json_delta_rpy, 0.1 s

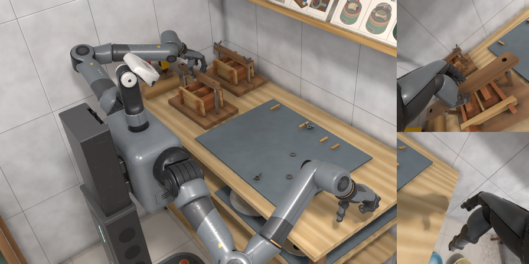R 465 -522 120, 0 0 -100, 98 -20 0, 90, tips 16 -8 123, 28 97 126, 6 101 125, -13 41 67. L 522 413 187, 1 0 -100, -100 -5 -1, 26, tips 16 -25 123, 25 -68 125, 6 -68 124, -13 -42 56. Base. Camera -337 -1099 1163, 38 70 -60, 83 -55 -12

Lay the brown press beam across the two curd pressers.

{"left": {"position": {"x": -0.1, "y": 0.2, "z": -8.8}, "grip": 0.12}}
